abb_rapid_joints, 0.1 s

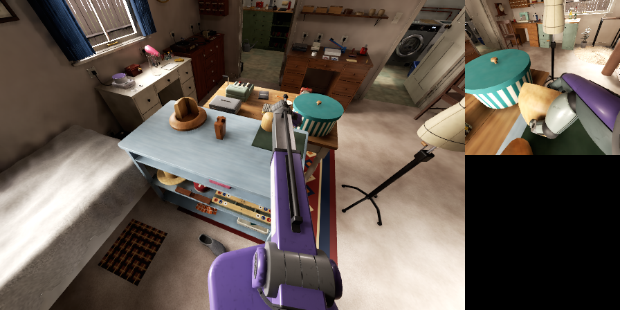R joints 20 91 213 -42 -65 123, 783 -383 129, 61 -23 -76, -47 -88 -10, 46, tips 14 15 122, 21 75 123, 4 76 123, -13 76 119, -28 75 108. Torso joints 626. Base. Head -12 49. Camera 33 154 754, 65 -13 -75, -20 -98 0
MoveAbsJ [19.6,90.7,212.8,-41.8,-64.9,123.5], vmax, fine, tool0;
g_MoveTo 46.0;
Set_thumb [14.3,14.7,122.2];
Set_index [20.9,75.2,123.3];
Set_middle [4.0,76.2,122.7];
Set_ring [-12.9,75.9,119.1];
Set_little [-28.0,74.7,107.7];
Set_torso [626.4];
Set_base [0.0,0.0,0.0];
Set_head [-11.5,48.6];

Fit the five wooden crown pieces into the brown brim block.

MoveAbsJ [19.6,90.9,211.7,-41.8,-65.0,123.5], vmax, fine, tool0;
g_MoveTo 31.1;
Set_thumb [16.7,40.8,116.0];
Set_index [20.4,57.0,120.3];
Set_middle [4.2,70.0,121.5];
Set_ring [-12.7,73.5,118.7];
Set_little [-28.0,74.5,107.8];
Set_base [0.0,-0.1,0.0];
